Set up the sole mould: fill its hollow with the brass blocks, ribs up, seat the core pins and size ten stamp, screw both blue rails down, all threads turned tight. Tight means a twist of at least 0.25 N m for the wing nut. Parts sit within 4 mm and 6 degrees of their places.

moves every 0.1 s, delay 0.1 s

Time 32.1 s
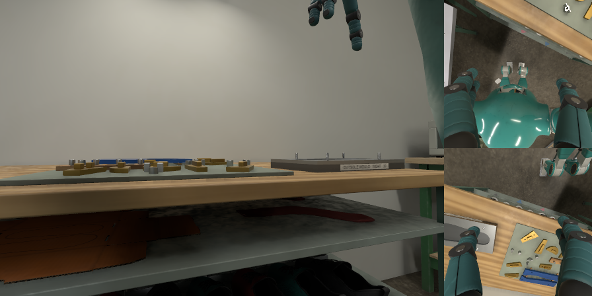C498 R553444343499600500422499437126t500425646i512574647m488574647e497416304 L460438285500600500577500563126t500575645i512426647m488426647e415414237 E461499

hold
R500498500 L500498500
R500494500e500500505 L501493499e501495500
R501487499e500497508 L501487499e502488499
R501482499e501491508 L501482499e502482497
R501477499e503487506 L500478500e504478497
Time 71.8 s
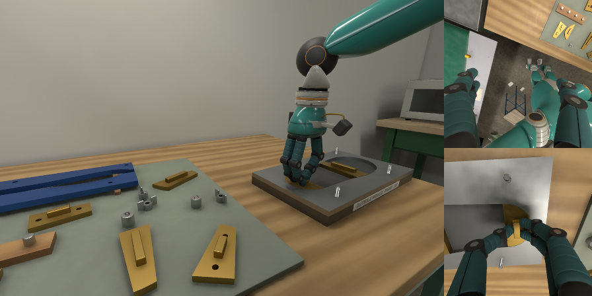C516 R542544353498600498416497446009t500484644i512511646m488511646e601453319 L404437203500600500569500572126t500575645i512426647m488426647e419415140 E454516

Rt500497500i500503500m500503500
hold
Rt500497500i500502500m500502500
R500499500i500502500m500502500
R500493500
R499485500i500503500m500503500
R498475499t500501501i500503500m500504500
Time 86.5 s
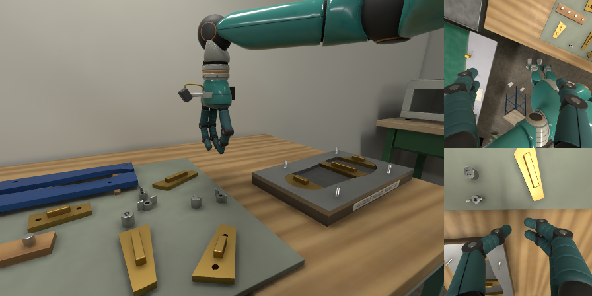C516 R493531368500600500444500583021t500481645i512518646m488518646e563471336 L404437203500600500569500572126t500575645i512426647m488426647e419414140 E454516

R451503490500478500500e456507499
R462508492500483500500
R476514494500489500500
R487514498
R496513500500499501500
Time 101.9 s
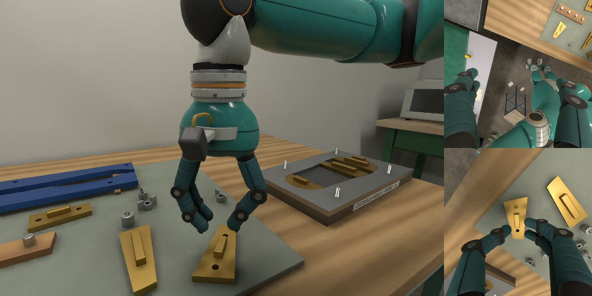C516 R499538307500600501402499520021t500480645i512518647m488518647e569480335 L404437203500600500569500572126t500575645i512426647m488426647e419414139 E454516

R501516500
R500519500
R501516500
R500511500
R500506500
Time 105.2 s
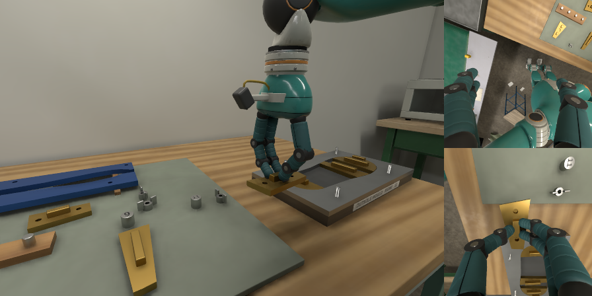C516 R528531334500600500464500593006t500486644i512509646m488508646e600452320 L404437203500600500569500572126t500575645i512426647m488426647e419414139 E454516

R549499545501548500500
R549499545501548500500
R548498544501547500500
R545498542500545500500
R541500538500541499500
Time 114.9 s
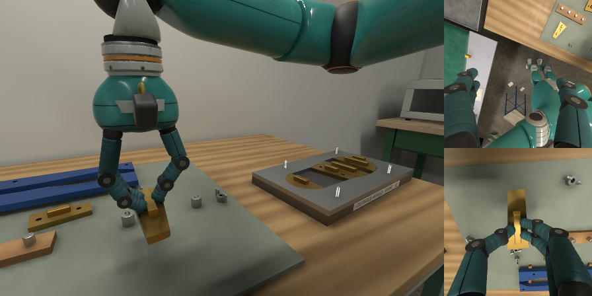C516 R480531312499600501412500452006t500487644i512511645m488510646e551481336 L404437203500600500569500572126t500575645i512426647m488426647e419414140 E454516

R545499530500499500500e554483500
R551499534e560478495
R554498536500499499500e561475489
R554498536e557472484
R554499537500499500500i500484493
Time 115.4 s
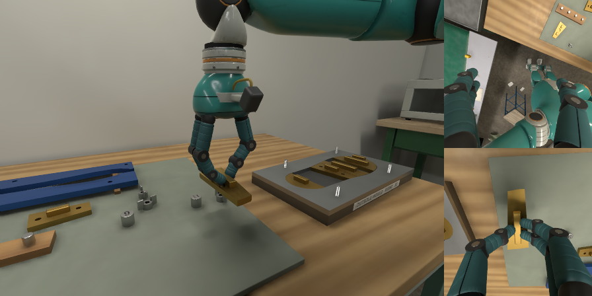C516 R503531328500600501413500451006t500487644i512511645m488510646e575472334 L404437203500600500569500572126t500575645i512426647m488426647e419415139 E454516

R554500536500498500500
R554498537
R555498537500499499500
R555498536500499499500
R554499536
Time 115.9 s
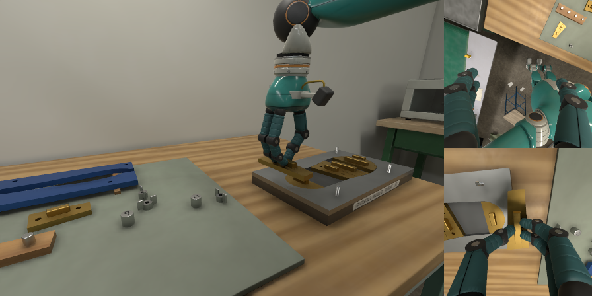C516 R535531350500600500414500449006t500487644i512511645m488510646e601451319 L404437203500600500569500572126t500575645i512426647m488426647e419414140 E454516

R554499536501499500500
R555498536
R555498536500498499500
R554498536500498499500
R550499534
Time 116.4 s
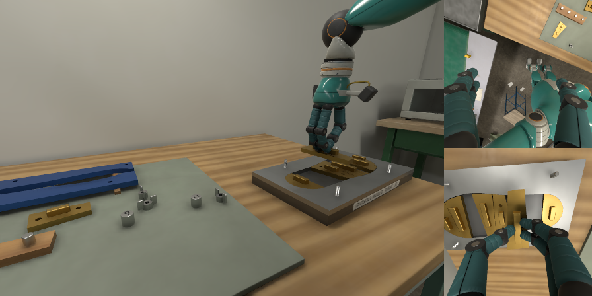C516 R561531368500600500415499447006t500487644i512511645m488510646e604444313 L404437203500600500569500572126t500575645i512426647m488426647e419414140 E454516

R545499530
R535504523501499499500
R526509516t500521489i500483492m500482492
R515513509
R506513504
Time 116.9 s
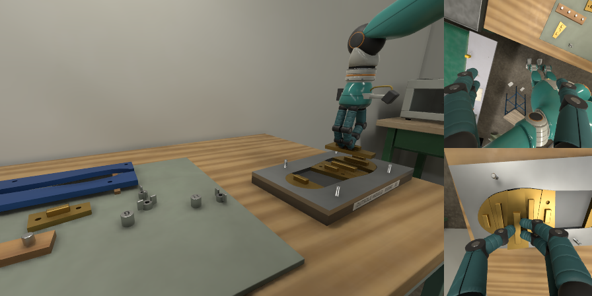C516 R581534381500600500416500446006t500487644i512511645m488510646e604448315 L404437203500600500569500572126t500575645i512426647m488426647e419414140 E454516

R501507501
R500502500
R500499500500500500500
hold
hold
R500503498499499501500
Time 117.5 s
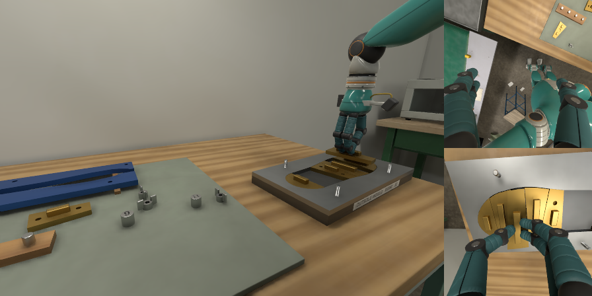C516 R581537382500600500416500446006t500487644i512511645m488510646e604449316 L404437203500600500569500572126t500575645i512426647m488426647e419414140 E454516

R499507497
R499510498499500501500
R499510499499500501500
R500509499
R500507499
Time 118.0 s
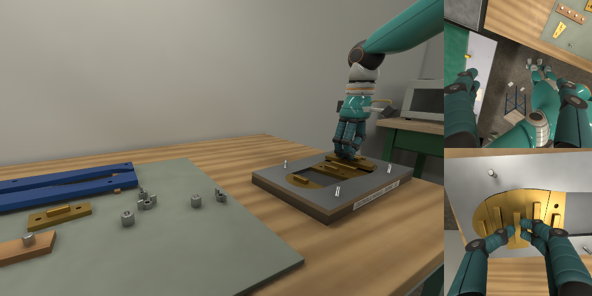C516 R581542381498600498416497445006t500487644i512511645m488510646e603452317 L404437203500600500569500572126t500575645i512426647m488426647e419414140 E454516

R500505499
R500504500
hold
hold
hold
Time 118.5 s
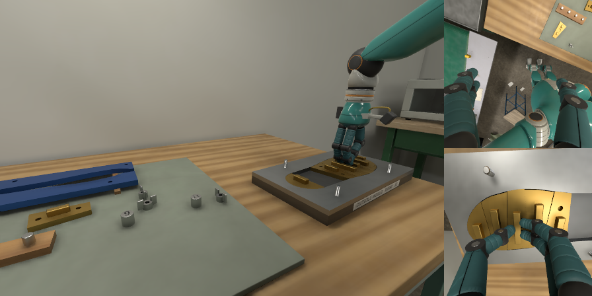C516 R581544381498600498416497445006t500487644i512510645m488510646e603453318 L404437203500600500569500572126t500575645i512426647m488426647e419414140 E454516

R500500500t500516492i500487494m500486494
Rt500506498i500495498m500495498
Rt500499500i500501500m500501500
Rt500498500i500502500m500502500
Rt500497500i500503500m500503500
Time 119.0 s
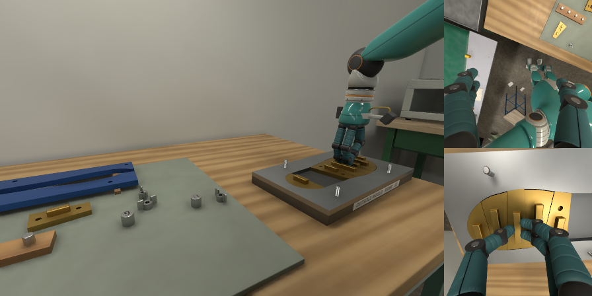C516 R581544381498600498416497445008t500486644i512511645m488511646e603453318 L404437203500600500569500572126t500575645i512426647m488426647e419414140 E454516

hold
Ri500502500m500502500
R500500499500500501500t500501500
R500499500
R500494500
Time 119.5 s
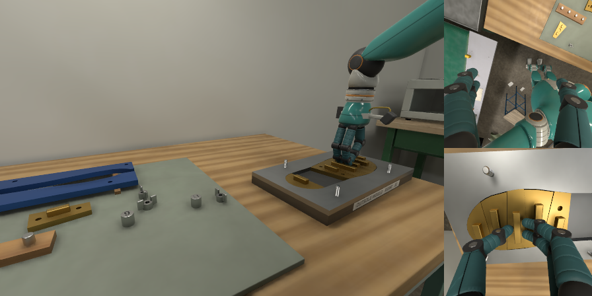C516 R581544381497600499416497445014t500484644i512515645m488514646e603453317 L404437203500600500569500572126t500575645i512426647m488426647e419414140 E454516

R499485500i500501500m500502500
R500473500t500499500m500503500
R500465499t500498501i500502501
R500469500t500497501i500503501m500503500
R500480500
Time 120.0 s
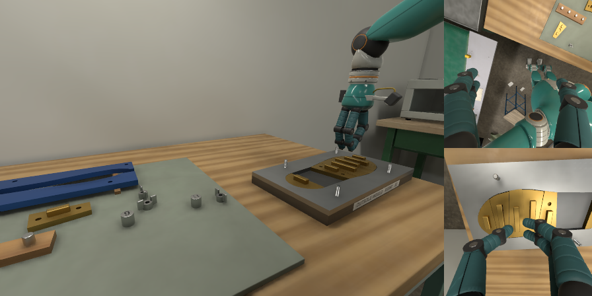C516 R581532380497600499416497445016t500483645i512516646m488517646e604448315 L404437203500600500569500572126t500575645i512426647m488426647e419414140 E454516

R500491500t500498500
R500497500
Rt500499500
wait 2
B501504500
B503510501
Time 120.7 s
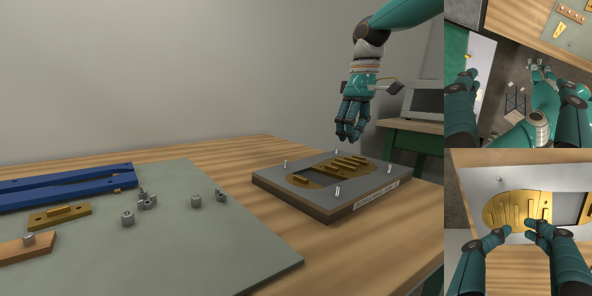C516 R581528380497600498416497445021t500481645i512518646m488519646e604445314 L404437203500600500569500572126t500575645i512426647m488426647e418414139 E454516

B505518501
B506524501
B508529501
B509532501
B509534502
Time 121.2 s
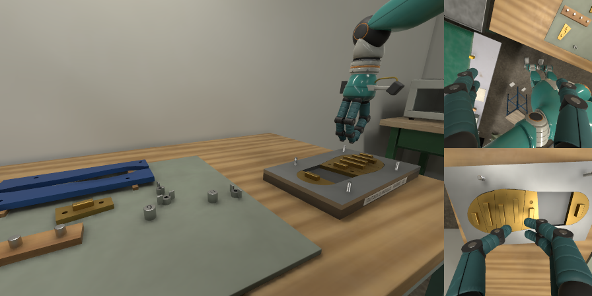C516 R581528381497600498416497445021t500481645i512518646m488519646e604446314 L404437203500600500569500572126t500575645i512426647m488426647e419414140 E454516

B509533502
B509531501
B508528501
B506523501
B504517501
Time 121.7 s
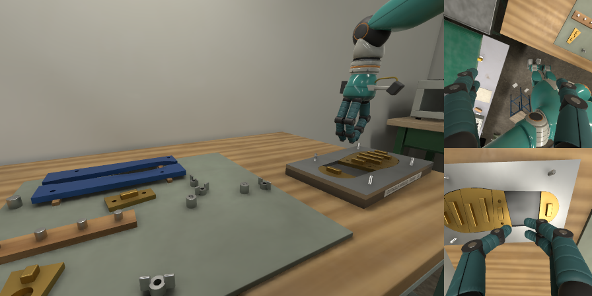C516 R581528380497600498416497445021t500481645i512518646m488519646e604445313 L404437203501600500569500572126t500575645i512426647m488426647e418414139 E454516

B503510500
hold
hold
hold
hold
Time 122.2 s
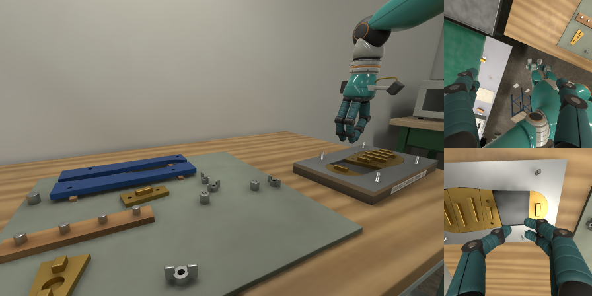C516 R581529380497600498416497445021t500481645i512518646m488519646e604445314 L404437203500600500569500572126t500575645i512426647m488426647e419414140 E454516

hold
hold
hold
hold
R494500498500502500500
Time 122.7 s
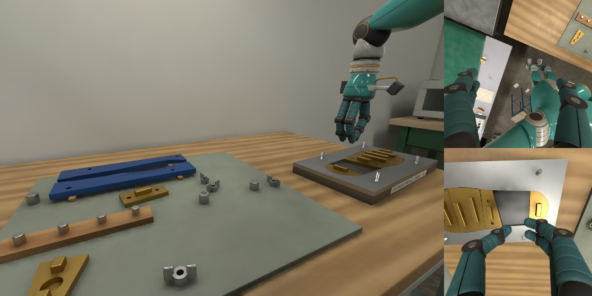C516 R581528380497600498416497445021t500481645i512518646m488519646e604445314 L404437203500600500569500572126t500575645i512426647m488426647e419414140 E454516

R485500496500505500500
R472500493500510500500
R459501489500514500500
R448502485500518499500
R441502483499521499500
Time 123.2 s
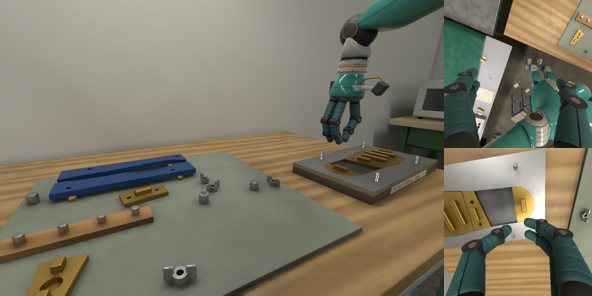C516 R570529377497600499410497457021t500481645i512518646m488519646e604446315 L404437203500600500569500572126t500575645i512426647m488426647e419414140 E454516

R438501483499522500500
R438502483500522500500
R438502482500523500500
R438502482500523500500
R439501483499522500500
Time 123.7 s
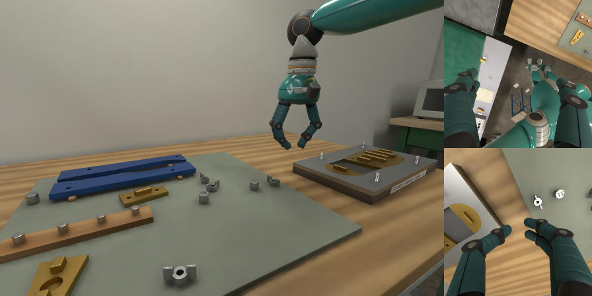C516 R538529368498600499400498495021t500481645i512518646m488519646e597458323 L404437203500600500569500572126t500575645i512426647m488426647e419414140 E454516

R438501483499522500500e462525521
R438502483500522500500
R438502482500522500500
R439501482500523500500
R439501482500523499500
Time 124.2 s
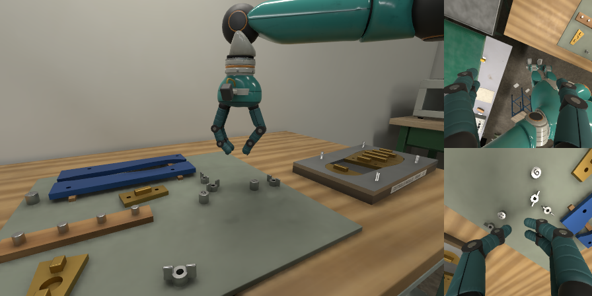C516 R505530358499600499406499535021t500481645i512518646m488519646e576472334 L404437203500600500569500572126t500575645i512426647m488426647e419414140 E454516

R439502483500522499500
R439502483501521500500
R445501484501520500500e448505497
R452502486501518500500
R462508489501514500500
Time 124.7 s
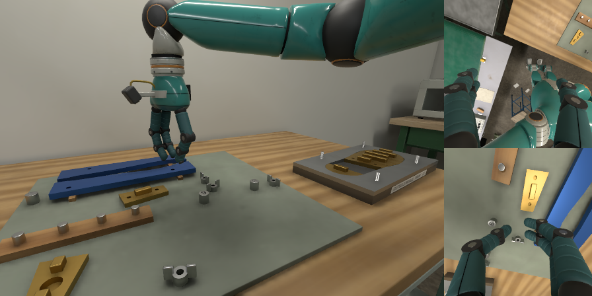C516 R473530349500600500428500569021t500481645i512518646m488519646e546479336 L404437203500600500569500572126t500575645i512426647m488426647e419414140 E454516

R472516491500510500500
R484517496500506501500
R494515499
R499509500
R500503500
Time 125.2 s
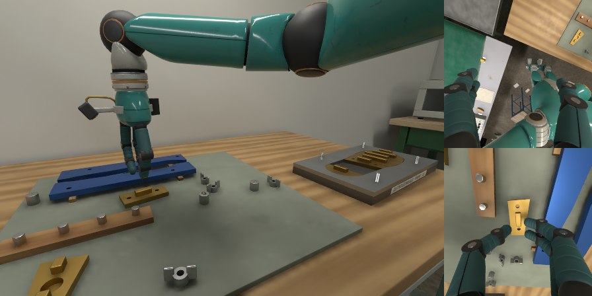C516 R460537345500600500440500580021t500481645i512518646m488519646e533483333 L404437203500600500569500572126t500575645i512426647m488426647e419414140 E454516

hold
hold
hold
R500505501
R500510501
R500516501500499500500
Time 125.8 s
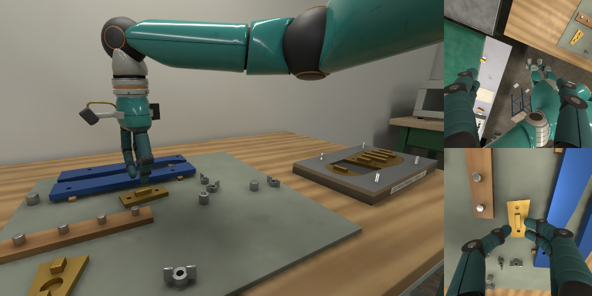C516 R460540345500600500440500580021t500481645i512518646m488519646e533485333 L404437203500600500569500572126t500575645i512426647m488426647e419414140 E454516

R499518501
R500517501
R500512500
hold
R500502500
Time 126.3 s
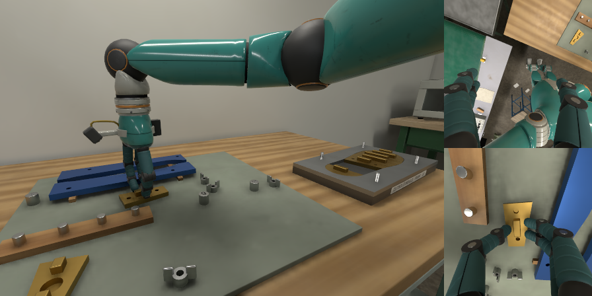C516 R459547345499600500439500580021t500480645i512518646m488519646e533488332 L404437203500600500569500572126t500575645i512426647m488426647e419414140 E454516

Ri500501501
hold
Ri500498501m500497500
R500501500i500497501m500496500
R500500500i500496500m500496500
Ri500495500m500501500
Ri500495500
Ri500496500
Ri500496500
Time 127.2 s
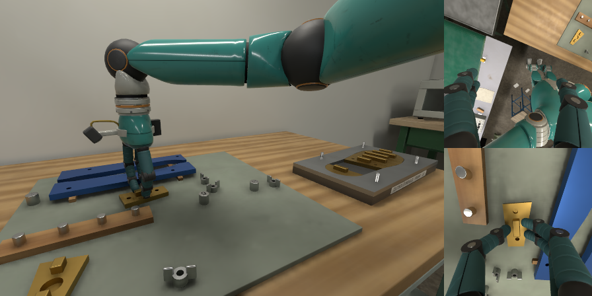C516 R459547346499600500439500580019t500479646i512513646m488518647e533488332 L404437203500600500569500572126t500575645i512426647m488426647e419414140 E454516

R500501500i500496500
R500503500i500499500m500499500
Rt500511496i500493497m500492497
Rt500521491i500486493m500485494
Rt500527487i500481491m500480492
Ri500482491
Rm500480492
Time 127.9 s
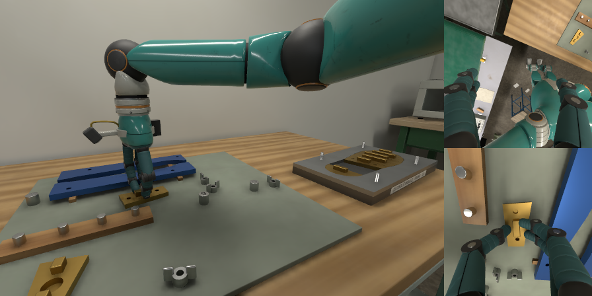C516 R459547346500600500439500580013t500481645i512510646m488512644e533488332 L404437203500600500569500572126t500575645i512426647m488426647e419414140 E454516

R500500500t500520492i500488495m500492497
R500499500t500509497i500500499m500501500
Rt500501500i500508501m500507502
Rt500499500i500508501m500508502
Ri500508501m500507502
Ri500504500m500503501
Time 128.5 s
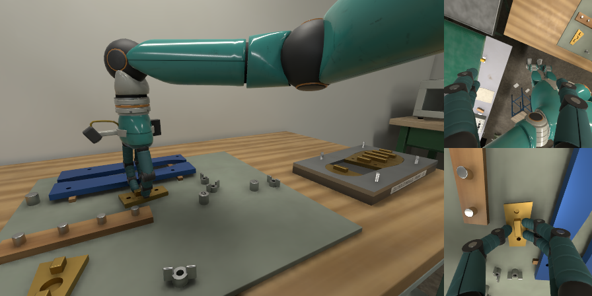C516 R459547345500600500439500579017t500481645i512515646m488516646e533488332 L404437203500600500569500572126t500575645i512426647m488426647e419414140 E454516

R500500500i500501500
hold
hold
Rt500504500i500495500m500495500
hold
Rt500504500i500495500m500495500
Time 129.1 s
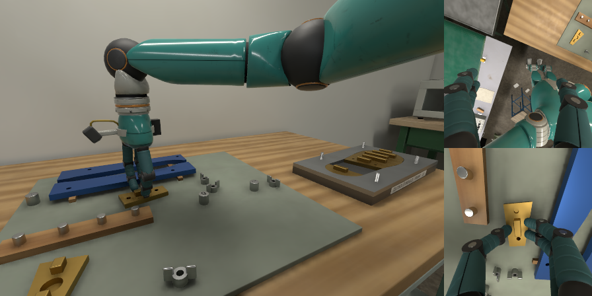C516 R459546345500600500439500580018t500482645i512517647m488517647e533488332 L404437203500600500569500572126t500575645i512426647m488426647e419414140 E454516

Rt500504500i500495500m500495500
Rt500504500i500495500m500495500
Rt500499500i500495500m500495500
Rt500504499i500497499m500496499
Rt500514494i500490495m500489495
Rt500523488i500484492m500483491
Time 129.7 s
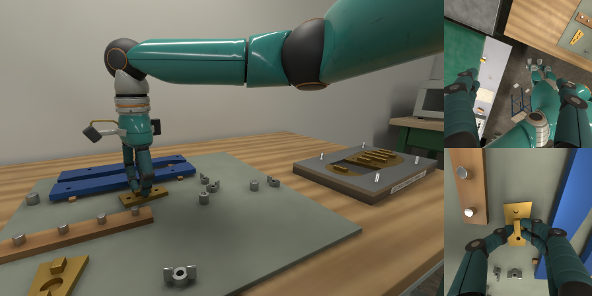C516 R459546346500600500439500580009t500485645i512511647m488511647e533488332 L404437203500600500569500572126t500575645i512426647m488426647e419414140 E454516

Rt500525486i500482491m500481490
Ri500481491m500481490
hold
hold
Rm500481491
R500500500
R500502500
R500503500
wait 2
R500495500
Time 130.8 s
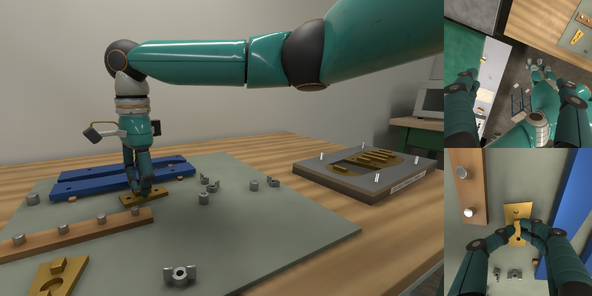C516 R459547346499600500439499580006t500487644i512510646m488510646e533488332 L404437203500600500569500572126t500575645i512426647m488426647e419414140 E454516

R500486500
R501472501
R503464501500501500500
R513467502500505500500e512482506
R524476505500510500500e523486508
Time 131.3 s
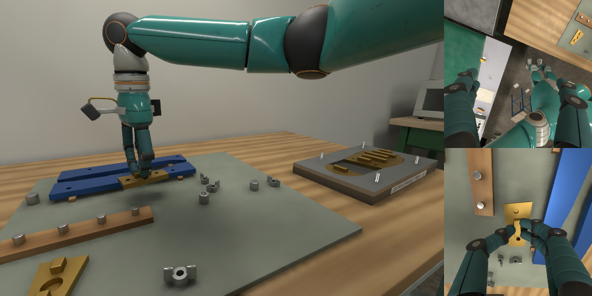C516 R462534346500600500442499581006t500488644i512510646m488511646e536482334 L404437203500600500569500572126t500575645i512426647m488426647e419414140 E454516

R537488509499515500500e535492508
R547496512499518500500
R556498515500522500500
R562499515500525500500
R565499516500526500500
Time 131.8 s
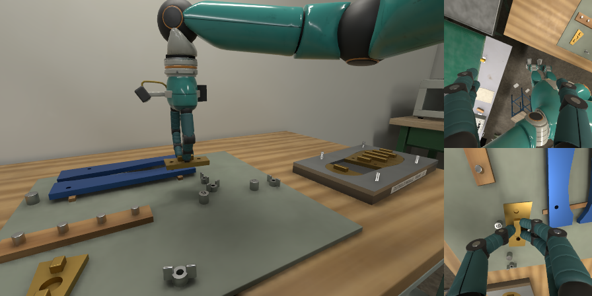C516 R488530353499600501475499597006t500488644i512510646m488511646e561478336 L404437203500600500569500572126t500575645i512426647m488426647e419414140 E454516

R566499516499526499500
R565499517499525500500
R565499517500525500500
R566499516500526499500
R566499516500526499500
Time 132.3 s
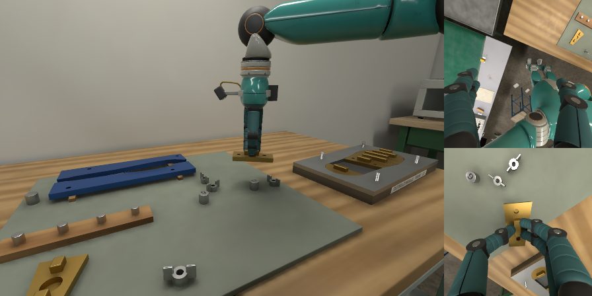C516 R523531362500600500522500597006t500488644i512510646m488511646e590467328 L404437203500600500569500572126t500575645i512426647m488426647e419414140 E454516

R565498517500526500500
R565498517500525500500
R566498517500525500500
R565499516500525500500
R562498515501524499500
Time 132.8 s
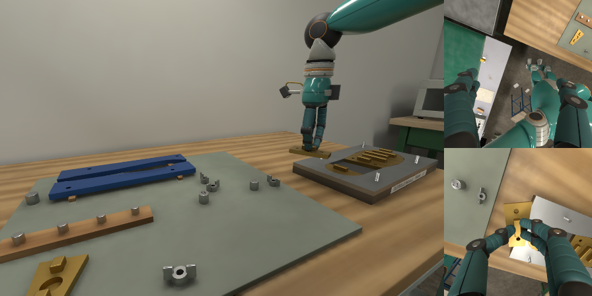C516 R554530370500600500561501579006t500488644i512510646m488511646e602452318 L404437203500600500569500572126t500575645i512426647m488426647e419414140 E454516

R557499514501522499500
R546503511500518500500
R533508508500513500500
R519512504500508499500
R508513502
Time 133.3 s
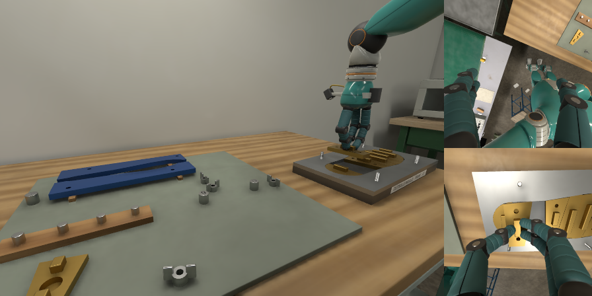C516 R579533377500600500584500555006t500488644i512510646m488511646e604443313 L404437203500600500569500572126t500575645i512426647m488426647e419414140 E454516

R502509500
hold
R500499500
hold
hold
R500503500500501500500
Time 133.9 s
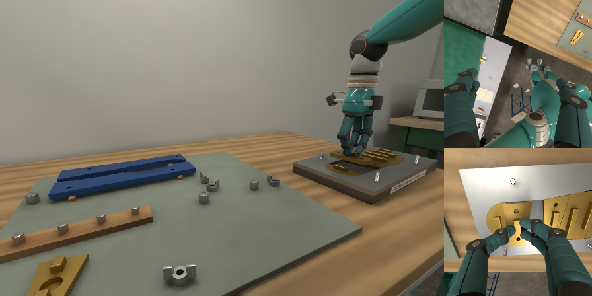C516 R580536377500600500585500553006t500488644i512510646m488511646e604445314 L404437203500600500569500572126t500575645i512426647m488426647e419414140 E454516

R501508499
R501511499500501500500
R501511499
R500510499
R500507499
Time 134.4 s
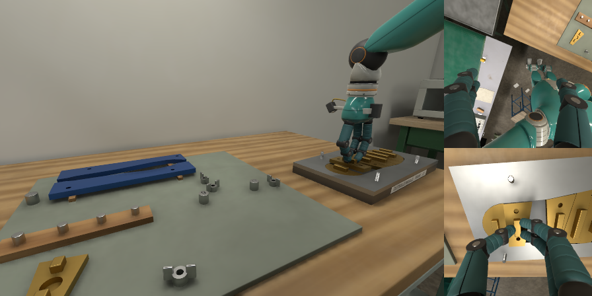C516 R580542377500600500585500552006t500488644i512510646m488511646e604448315 L404437203500600500569500572126t500575645i512426647m488426647e419414140 E454516

R500505500
R500505500
hold
hold
hold
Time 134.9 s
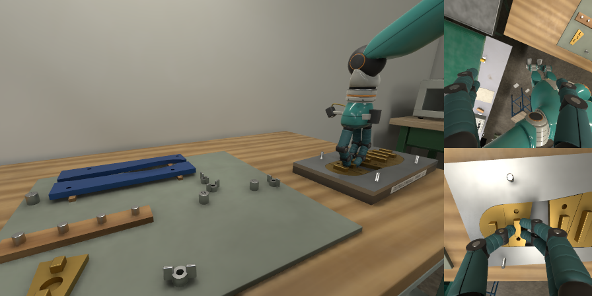C516 R580544377500600500585500552006t500488644i512510646m488511646e604449316 L404437203500600500569500572126t500575645i512426647m488426647e419414140 E454516

R500501500t500518492i500485493m500485493
Rt500506498i500495498m500495498
Rt500499500i500501500m500501500
Rt500498500i500502500m500502500
Rt500497500i500503500m500503500
Rt500496500i500504500m500504500
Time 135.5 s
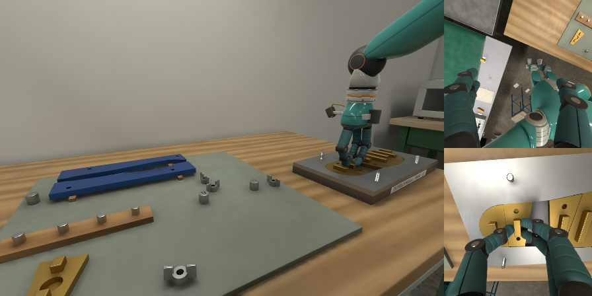C516 R580544377500600500585500552011t500485645i512513646m488513646e604449316 L404437203500600500569500572126t500575645i512426647m488426647e419414140 E454516

Rm500504500
Rt500497500m500504500
hold
Rt500498500
R500500500i500502500
R500495500
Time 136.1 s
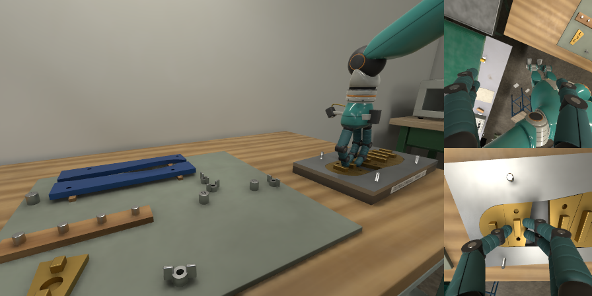C516 R580544377500600500585500552018t500481644i512515646m488517646e604449316 L404437203500600500569500572126t500575645i512426647m488426647e419414140 E454516

R500490500
R500487500t500501500i500502500m500501500
R500488500
R500492500t500500501
hold
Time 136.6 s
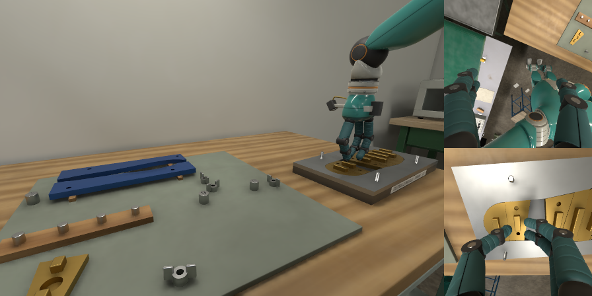C516 R580539377500600500585500552020t500481645i512518646m488518646e604446314 L404437203500600500569500572126t500575645i512426647m488426647e419414140 E454516

hold
hold
R500493500t500491500i500509500m500509500
R499486500t500483500i500517500m500518500
R495481497500496500500t500476500i500524500m500524500
R489482493500490500500
